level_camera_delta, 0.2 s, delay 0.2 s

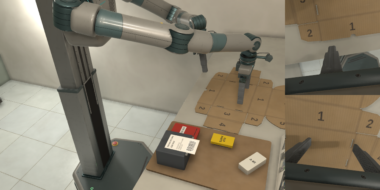R 401 791 1125, -1 100 0, -47 0 -88, 128. L 260 770 1346, 15 99 -8, -47 0 -88, 0. Base. Camera 843, -6 55 83, 100 10 0

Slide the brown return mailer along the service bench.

R502508500500500499500 L496508497500500499500 B500500500
